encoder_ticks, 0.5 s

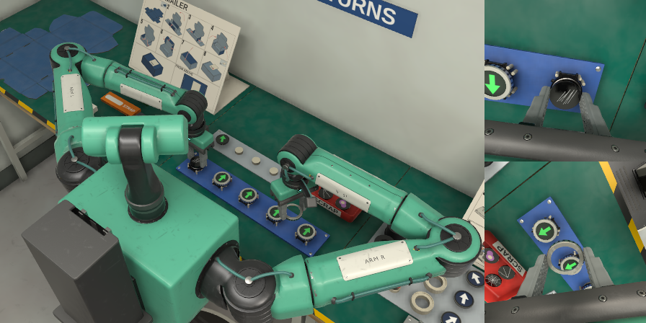R joints 100 44 -86 135 -78 93 -154, 378 -143 134, 0 0 -100, -91 40 0, 49. L joints 99 57 -103 133 90 -83 73, 416 225 46, 0 0 -100, 4 100 0, 42. Torso joints 510. Base. Camera -328 -562 1226, 52 42 -74, 62 -78 -2
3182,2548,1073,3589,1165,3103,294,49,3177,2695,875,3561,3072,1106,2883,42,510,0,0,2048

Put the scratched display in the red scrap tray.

3182,2548,1073,3589,1165,3103,294,39,3189,2515,899,3454,3120,1110,2950,38,509,0,0,2048
